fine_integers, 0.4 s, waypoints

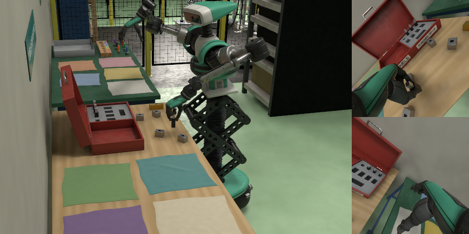R 480 -50 375, 0 0 -100, 100 0 0, 96, tips 15 -12 123, 21 106 124, 4 106 125, -13 107 122, -28 104 102. L 321 416 86, 0 0 -100, -98 18 0, 7, tips 15 -31 124, 15 -62 125, 7 -44 66, -10 -41 59, -21 -41 53. Base. Camera 697 2283 951, -19 -89 -41, -98 19 2
47994,-4979,37532,-22213,-22211,14,9600,1493,-1202,12307,2112,10563,12425,394,10631,12533,-1255,10667,12163,-2815,10435,10224,32072,41592,8646,20081,-24146,44,652,1528,-3144,12417,1547,-6230,12535,667,-4363,6618,-964,-4142,5864,-2126,-4116,5287,0,0,0

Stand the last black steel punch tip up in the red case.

48007,-5010,37522,-22213,-22213,5,9600,1492,-1200,12307,2113,10562,12425,393,10631,12533,-1256,10666,12164,-2816,10434,10224,36779,40055,12693,20427,-23814,149,0,1605,-4461,12135,1748,-4910,12156,670,-4443,6324,-980,-4262,5647,-2126,-4116,5187,-2,-1,0
